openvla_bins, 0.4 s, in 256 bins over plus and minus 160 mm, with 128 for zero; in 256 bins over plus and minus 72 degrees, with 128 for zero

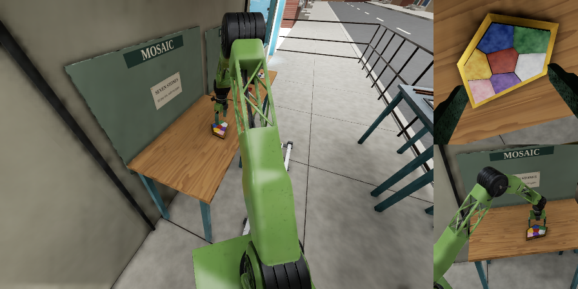R 30 -181 1144, 0 72 69, 51 -60 62, 104. Base. Head -14 44. Camera 1610, 0 -72 -70

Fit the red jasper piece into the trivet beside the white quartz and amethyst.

129 124 117 142 126 130 254 128 128 128 128 128
